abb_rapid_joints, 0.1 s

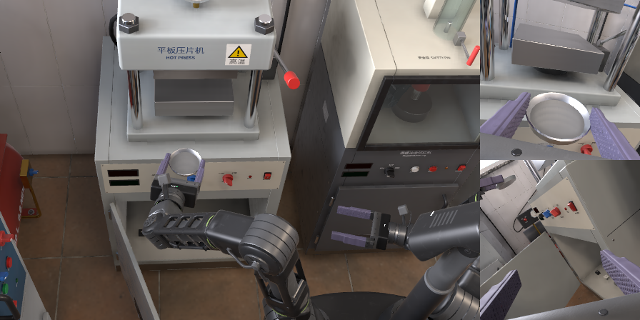R joints 27 45 1 133 85 62 13, 413 -27 644, 34 93 -15, 88 -37 -31, 110. L joints 95 -10 38 128 89 62 45, 484 422 864, 93 -24 -29, -25 -97 0, 81. Torso joints 312. Camera -437 462 2164, 58 -12 -81, -8 -99 8
T_ROB_R: MoveAbsJ [27.1,44.9,1.3,132.8,85.1,62.1,13.3], vmax, fine, tool0;
T_ROB_R: g_MoveTo 110.0;
T_ROB_L: MoveAbsJ [94.9,-10.4,38.5,128.1,88.8,61.6,45.4], vmax, fine, tool0;
T_ROB_L: g_MoveTo 81.2;
Set_torso [311.8];

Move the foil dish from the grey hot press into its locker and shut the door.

T_ROB_L: MoveAbsJ [95.8,-9.4,36.1,129.9,86.7,64.4,42.4], vmax, fine, tool0;
T_ROB_L: g_MoveTo 80.2;
